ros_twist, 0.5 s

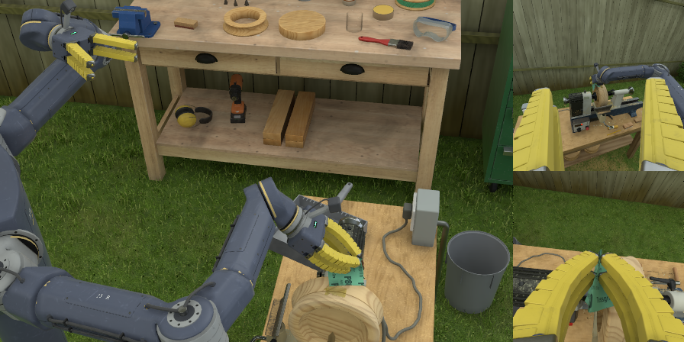R 701 -447 430, 63 -46 -63, -59 -81 0, 2. L 380 50 757, 53 -85 -7, -82 -53 20, 110. Camera 169 -1258 1515, 28 71 -65, 91 -41 -5

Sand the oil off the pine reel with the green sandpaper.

right_twist: {linear: {x: -0.045, y: -0.057, z: -0.007}, angular: {x: 0.00, y: 0.00, z: 0.00}}
right_gripper: {position: 0.005}
left_twist: {linear: {x: 0.000, y: 0.000, z: 0.000}, angular: {x: 0.00, y: 0.00, z: 0.00}}
left_gripper: {position: 0.110}
